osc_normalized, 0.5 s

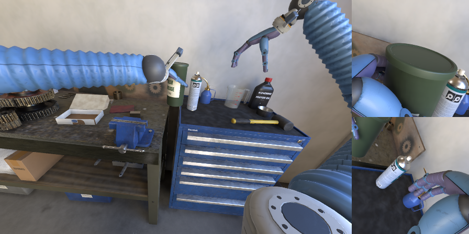R 347 -719 301, 0 0 -100, 100 0 0, 116, tips 15 -27 139, 23 111 142, 6 111 142, -11 111 137. L 563 -507 206, -6 -88 -47, -98 15 -15, 84, tips 15 6 144, 23 -92 142, 6 -93 142, -11 -94 137. Camera 127 -71 347, 62 -62 -49, -67 -74 9

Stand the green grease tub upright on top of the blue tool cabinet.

[-0.001, -0.001, -0.001, 0.000, 0.000, 0.000, -1.00, 0.000, 0.000, 0.000, 0.000, 0.000, 0.000, 0.000, 0.000, 0.000, 0.000, 0.000, 0.000, -0.425, -0.449, -0.264, -0.001, 0.005, -0.187, -0.18, 0.000, 0.000, 0.000, 0.000, 0.000, 0.000, 0.000, 0.000, 0.000, 0.000, 0.000, 0.000]
